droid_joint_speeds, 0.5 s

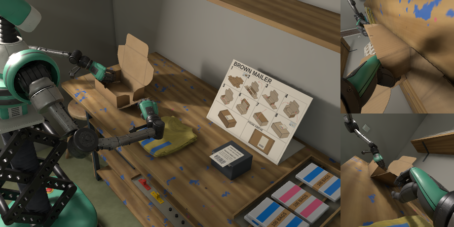R joints 15 50 -14 79 142 -70 -99, 476 -254 57, 25 73 -64, 22 60 77, 21, tips 15 29 125, 21 65 126, 4 65 126, -12 66 122, -28 67 109. L joints 40 55 -57 111 49 -27 -68, 537 119 35, 84 -1 -54, 11 98 16, 0, tips 13 -41 123, 21 -54 125, 1 -50 126, -12 -48 120, -27 -49 110. Torso joints 246. Base. Camera -305 -1476 1060, 50 65 -58, 79 -61 0

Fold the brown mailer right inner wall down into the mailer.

[0.00, 0.00, 0.00, 0.00, 0.00, 0.00, 0.00, 0.78, 0.000, 0.000, 0.000, 0.000, 0.000, 0.000, 0.000, 0.000, 0.000, 0.000, 0.000, 0.000, 0.000, 0.000, 0.000, 0.08, -0.02, -0.01, 0.00, 0.17, -0.18, 0.00, 1.00, 0.000, 0.000, 0.000, 0.000, 0.000, 0.000, 0.000, 0.000, 0.000, 0.000, 0.000, 0.000, 0.000, 0.000, 0.000, 0.000, 0.000, 0.000, 0.000]
